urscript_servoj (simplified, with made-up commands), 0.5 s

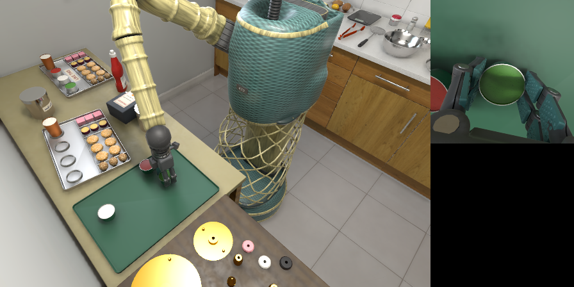R joints 127 9 32 113 121 35 -99, 639 -19 39, 0 0 -100, 21 98 0, 58. Torso joints 609. Base. Camera 978 536 938, -50 -44 -74, -68 73 2
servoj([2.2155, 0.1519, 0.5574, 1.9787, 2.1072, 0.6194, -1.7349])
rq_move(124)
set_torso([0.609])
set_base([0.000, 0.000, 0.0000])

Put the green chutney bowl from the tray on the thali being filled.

servoj([2.2677, 0.2202, 0.5867, 1.9740, 2.1564, 0.7043, -1.8116])
rq_move(132)
set_base([0.000, 0.000, -0.0003])
